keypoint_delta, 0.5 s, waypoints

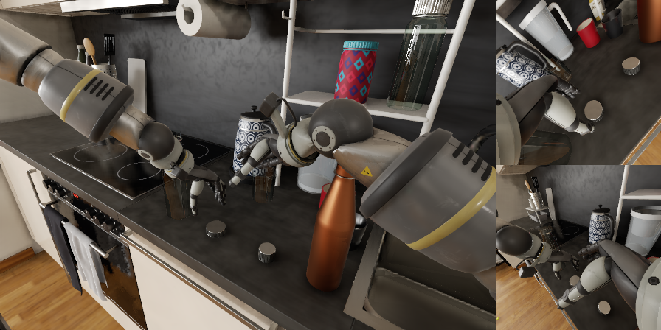R -10 200 408, -72 69 9, 12 0 99, 81, tips 13 -10 103, 18 89 104, 3 90 105, -11 90 102, -24 88 86. L -84 345 500, 5 100 -6, -76 0 -65, 62, tips 13 -5 105, 18 -80 107, 4 -79 105, -10 -81 102, -23 -81 89. Camera 433, 1 43 90, 100 -3 0

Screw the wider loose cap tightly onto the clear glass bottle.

R500500500 L522532505482501512493501516t500504499i500496498m500500500r500500500l500500500
